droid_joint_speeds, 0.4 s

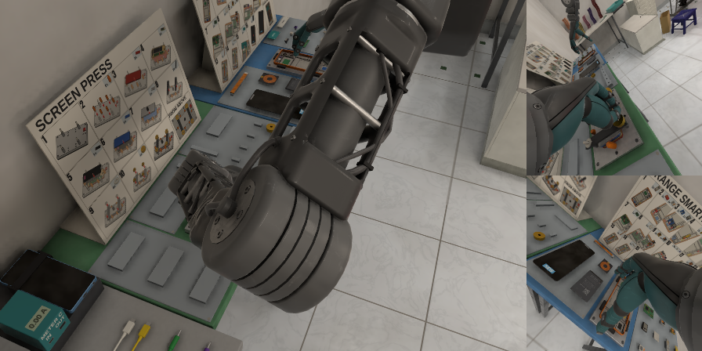R joints -67 -6 23 137 40 -39 -33, 158 -340 91, 0 0 -100, 100 0 0, 96, tips 15 -12 123, 21 106 124, 4 106 125, -13 107 122. L joints 35 72 -89 118 91 -35 -76, 238 213 63, 0 -2 -100, 22 98 -2, 0, tips 23 -54 117, 24 -62 127, 6 -48 119, -10 -41 61. Torso joints 565. Base. Camera 83 781 801, 13 -67 -73, -98 -21 2

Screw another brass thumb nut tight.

[0.00, 0.00, 0.00, 0.00, -0.01, 0.00, 0.00, 0.00, 0.000, 0.000, 0.000, 0.000, 0.000, 0.000, 0.000, 0.000, 0.000, 0.000, 0.000, 0.000, 0.00, 0.01, 0.00, 0.00, 0.00, 0.00, 0.00, 0.52, -0.009, 0.050, 0.002, 0.001, -0.011, 0.000, 0.000, -0.031, 0.003, 0.000, 0.002, 0.006, -0.001, 0.000, 0.000, 0.000]
